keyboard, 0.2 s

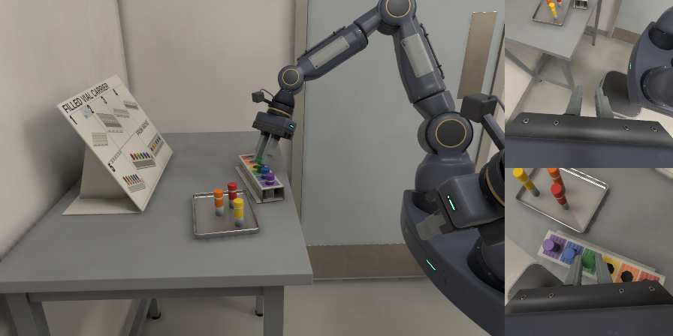R 18 373 973, -37 87 -34, -67 0 74, 21. L 230 261 430, -18 74 64, 96 0 27, 20. Base. Camera 448, -1 38 93, 100 2 0

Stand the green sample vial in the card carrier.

R> f7 x9
